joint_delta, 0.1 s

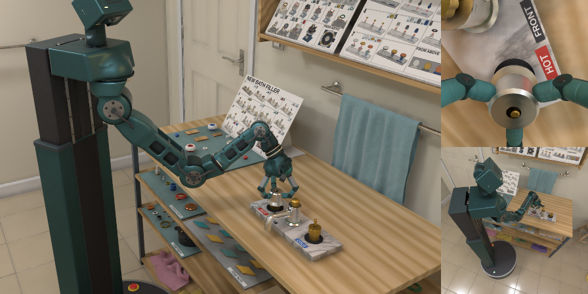R joints -38 37 92 -22 -94 -154, 515 284 71, 0 0 -100, -100 -5 0, 42, tips 0 -30 137, 25 15 137, -25 14 136. Torso joints 558. Base. Camera 1005 -1016 899, -43 79 -42, 87 48 1

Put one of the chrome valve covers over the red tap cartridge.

R500486489501524510485t500512494i485491491m514492492 B500500500
